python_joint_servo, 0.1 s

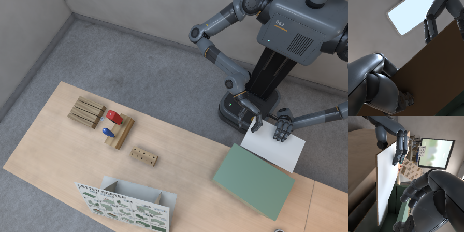R joints 36 46 -57 126 33 -31 -39, 515 73 189, 76 34 -55, -33 94 13, 36, tips 17 21 124, 26 73 125, 6 73 124, -15 73 121. L joints 2 52 -58 94 -108 -91 138, 452 214 121, 99 14 4, 3 5 -100, 0, tips 17 -41 123, 24 -54 124, 6 -52 124, -13 -51 120. Torso joints 623. Base. Camera 879 30 1094, -21 -28 -94, -62 78 -9
right.servo_j([0.621, 0.807, -1.000, 2.207, 0.575, -0.546, -0.674])
right.gripper.move(0.036)
right.move_thumb(0.017, 0.021, 0.124)
right.move_index(0.026, 0.073, 0.125)
right.move_middle(0.006, 0.073, 0.124)
right.move_ring(-0.015, 0.073, 0.121)
left.servo_j([0.032, 0.905, -1.013, 1.633, -1.889, -1.584, 2.400])
left.gripper.move(0.000)
left.move_thumb(0.017, -0.041, 0.123)
left.move_index(0.024, -0.054, 0.124)
left.move_middle(0.006, -0.052, 0.124)
left.move_ring(-0.013, -0.051, 0.120)
torso.move(0.623)
base.move(0.000, 0.000, 0.000)

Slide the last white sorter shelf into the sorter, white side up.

right.servo_j([0.628, 0.816, -1.011, 2.210, 0.555, -0.534, -0.704])
left.servo_j([0.062, 0.868, -1.026, 1.593, -1.901, -1.571, 2.428])
left.move_thumb(0.026, -0.085, 0.094)
left.move_index(0.022, -0.028, 0.109)
left.move_middle(0.006, -0.039, 0.116)
left.move_ring(-0.012, -0.045, 0.118)
